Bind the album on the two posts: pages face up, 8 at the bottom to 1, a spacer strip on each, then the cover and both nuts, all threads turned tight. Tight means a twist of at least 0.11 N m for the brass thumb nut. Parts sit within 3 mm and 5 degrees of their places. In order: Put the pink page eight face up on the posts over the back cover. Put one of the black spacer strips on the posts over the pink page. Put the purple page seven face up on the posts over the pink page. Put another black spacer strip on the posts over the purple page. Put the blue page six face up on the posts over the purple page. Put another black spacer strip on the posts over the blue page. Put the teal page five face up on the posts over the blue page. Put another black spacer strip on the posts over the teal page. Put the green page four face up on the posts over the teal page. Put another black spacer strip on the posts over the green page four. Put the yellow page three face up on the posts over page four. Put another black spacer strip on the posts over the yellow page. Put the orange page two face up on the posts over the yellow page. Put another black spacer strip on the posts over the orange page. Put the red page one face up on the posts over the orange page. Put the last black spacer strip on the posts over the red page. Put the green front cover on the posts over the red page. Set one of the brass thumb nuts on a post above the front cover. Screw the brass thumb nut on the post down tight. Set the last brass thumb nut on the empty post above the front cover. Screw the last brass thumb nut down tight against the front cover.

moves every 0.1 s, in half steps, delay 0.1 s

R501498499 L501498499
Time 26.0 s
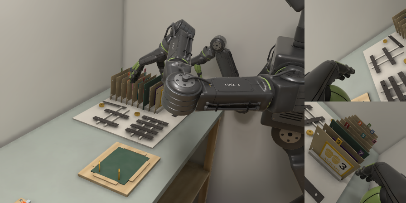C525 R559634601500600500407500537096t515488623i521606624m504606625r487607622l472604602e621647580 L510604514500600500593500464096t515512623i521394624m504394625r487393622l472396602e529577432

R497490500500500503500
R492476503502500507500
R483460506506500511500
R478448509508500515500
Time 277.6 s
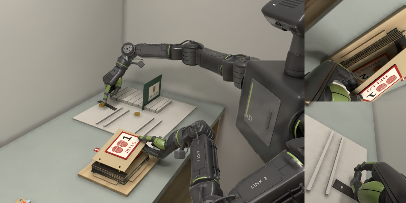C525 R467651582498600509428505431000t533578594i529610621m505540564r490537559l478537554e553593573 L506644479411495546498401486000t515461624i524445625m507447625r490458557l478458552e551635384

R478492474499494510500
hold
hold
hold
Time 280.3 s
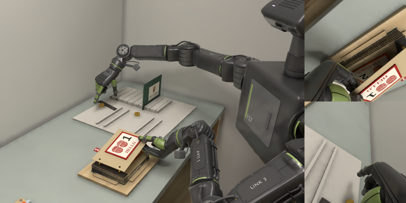C525 R462650578492599508430500428072t515488623i515605624m506543574r490540566l479539559e551592572 L506644479411495546498401486000t515461624i524445625m507447625r490458557l478458552e550635384

Rt500517499i500483498 L501504499
L501506499
L503506497
Rt500503501i500496500m500500499 L503504497503500497500
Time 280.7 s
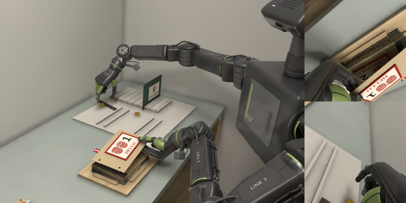C525 R462650578492599508430500428046t515505622i515588622m506543574r490540566l479539559e551592572 L506645479411495546498401486000t515461624i524445625m507447625r490458557l478458552e551636384

Rt500506503i500493500m500500497r500500497l500501498 L501500496507500496500
Rt500500499i500501500m500501500r500500501l500500501
Rt503499498i500503500m500500501r500500501 L501496499503500500500
Rt501497497
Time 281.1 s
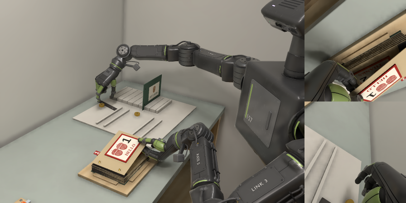C525 R462650578492599508430500428042t515508623i515585622m506544573r490540565l478539559e551592572 L506646479411495546496402483000t515461624i524445625m507447625r490458557l478458552e551636383

Rt499499499
Rt498501497i500497494
Rt500509491i501489486 L503498497503500497500
Rt501512486i501489487 L503498497506498497500t500494498i500502499m500502499
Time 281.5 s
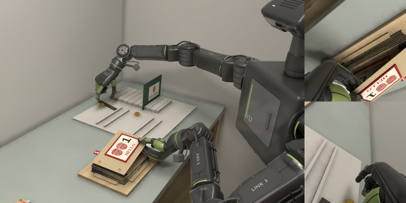C525 R462650578492599508430500428042t515507620i515584619m506543574r490540566l478539560e551592572 L506646479411495546496402482000t515461624i524445625m507447625r490458557l478458552e551636383

Rt501511488i501490492 Lt500498500i500501500m500501500
Rt501508494i500498498 L503496500t500501500i500499500m500499500
Rt500503498i500496499 L504492504497500494500t500503500i500497500m500497500
Rt500500499i501495499m500500499r500500499l501500499 L504492507494500489500t500505500i500495500m500495500
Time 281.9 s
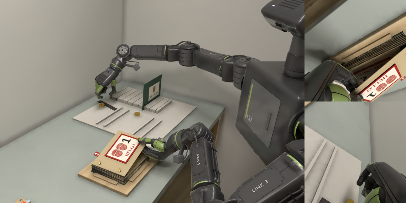C525 R462650578492599508431500428023t517521607i516574608m506543574r490540566l478539560e551592572 L506645479411496545494402480003t515462625i524444626m507446626r490458557l478458552e551636384

Rt500499500i501497500m500501500r500499500 L509494511491500481500t500506500i500494500m500493500r500502503l500500502
Rt500499500m500500501r500499500 L512494517488500475500t500504500i500496500r500502504l501502505
Rt500503499i500498499m500500499r500500499l500500499 L519498526485500472500i500499500r500503504l500501503
R504500498t500501500i499500500m500499500r500501500l500500501 L525504532486500474500r500502503l501502504e478468553
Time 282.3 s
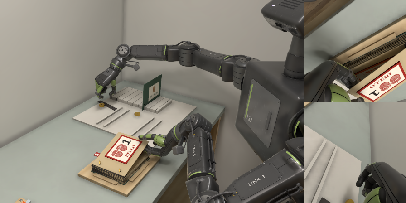C525 R462650578492599508430500428022t517520607i517570608m506544575r490540566l479539559e551592572 L508645482411513545479403488015t515468625i524438626m507439626r490460561l478460555e547632391

R510514510500498500500t500503499i500498499m500500498r500501499l500501499 L532504530489500479500r500500502e476462543
R516532523501496501500t500501501i500502501m500500501r500500501l500500501 L533502520494500489500r500500502l501501503e480468530
R519548526501496501500t500501500 L538500503499500501500r500500502e492488509
R516552523m500500501 L539496482502500513500r500500502l500500502
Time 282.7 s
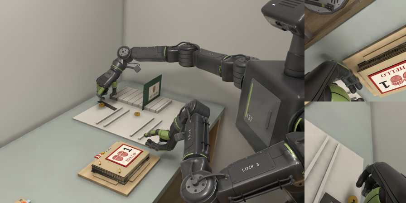C525 R464656582491599509432500427019t517523606i517570607m506543574r490540566l479539559e551595572 L514647488414527543468406494015t515468625i524439626m507438626r490461564l479461558e543626397

R510544512500498500500 L527496457504498523500l500500501
R506532503 L513496439507498531500r500499501
R503514497 L508496439507498531500
L508496450504498525500
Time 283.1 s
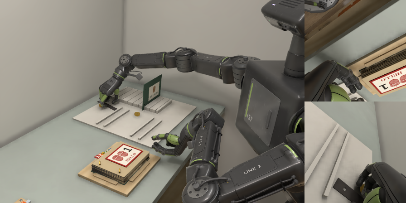C525 R465665585491599508433500426019t517523606i517571608m506543574r490540566l479539560e549599569 L519646478410510543485402491015t515468625i524439626m507438626r490460566l479461560e546628386

R504496498 L506496473502498515500
hold
L501498499
hold
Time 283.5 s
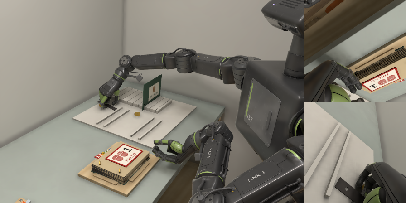C525 R465665584491599508433500426019t517523606i517571608m506543574r490540566l479539560e549599569 L519645474409500542495401489015t515468625i524439626m507438626r490460566l479461560e547629383

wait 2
R503496497
R503498497
hold
R503500497
hold
